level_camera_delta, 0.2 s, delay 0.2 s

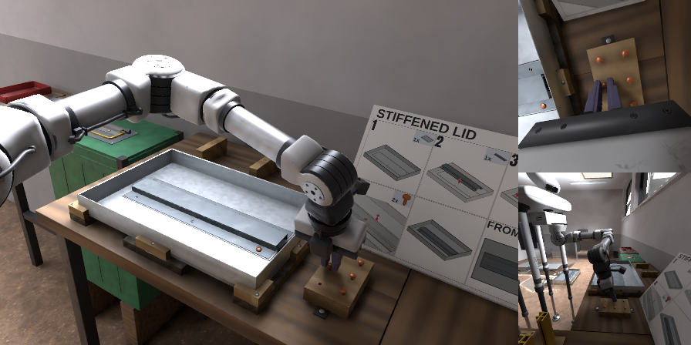R 156 490 583, 19 94 29, 85 -1 -53, 10. Base. Camera 540, 2 47 88, 100 -5 0

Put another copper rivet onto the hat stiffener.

R463457530500500500490 B500500500
